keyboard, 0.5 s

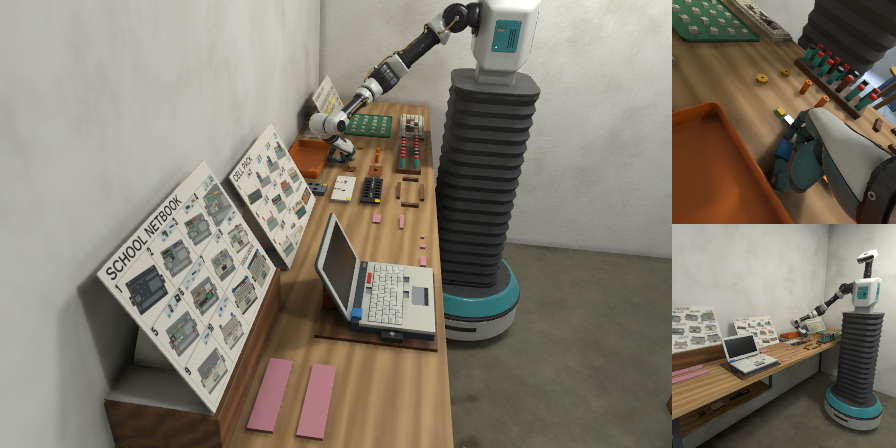R 45 809 1908, -9 97 23, 94 0 34, 22, tips 16 21 107, 17 72 108, 7 43 74, -10 40 66, -22 39 59. Base. Camera 810, 2 50 87, 100 -3 0

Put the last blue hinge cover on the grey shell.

> r1 w1 x9 thumb 1 5 -1 index 1 -9 0
